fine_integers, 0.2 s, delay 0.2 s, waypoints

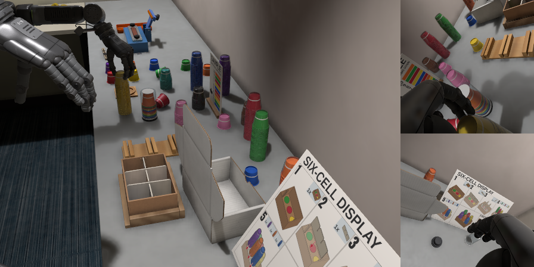R 463 -184 440, 0 0 -100, 100 0 0, 96, tips 15 -12 123, 21 106 124, 4 106 125, -13 107 122, -28 104 102. L 390 545 158, 0 0 -100, -89 45 0, 36, tips 15 -19 124, 24 -70 125, 6 -71 125, -10 -40 65, -21 -39 59. Base. Camera 729 -765 745, -3 84 -54, 100 4 0
46282,-18363,43960,22196,22198,12,9600,1496,-1202,12307,2111,10564,12424,395,10632,12533,-1254,10667,12163,-2814,10435,10223,38966,54518,15769,16478,-26736,-2,3646,1534,-1907,12416,2386,-7045,12506,619,-7060,12493,-982,-4021,6489,-2129,-3927,5877,0,0,0

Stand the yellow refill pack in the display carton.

46327,-18456,43901,22225,22217,-16,9600,1492,-1200,12307,2112,10562,12425,393,10631,12533,-1256,10666,12164,-2815,10434,10224,38966,54518,17769,16521,-26811,-65,2146,1599,-2691,12282,2285,-6593,12457,618,-6542,12409,-980,-4017,6084,-2000,-3930,5455,-9,24,2
